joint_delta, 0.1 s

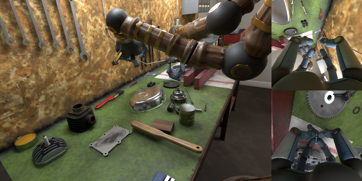R joints -50 50 98 92 -49 -85 -27, 636 -291 18, 1 0 -100, 94 -34 1, 14, tips 0 -19 173, 18 1 173, -1 15 171, -16 -2 172. L joints -44 23 51 102 30 -98 -138, 723 12 215, 33 -70 -64, 80 56 -21, 38, tips 0 29 179, 29 0 179, 0 -29 179, -28 0 179. Torso joints 530. Camera 217 641 387, 59 -70 -41, -79 -61 -10

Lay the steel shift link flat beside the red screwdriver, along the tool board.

R498504494512495488497486t500507496i486499492m500489494r511502493 Lt500500500i501500500m500500500r500500500
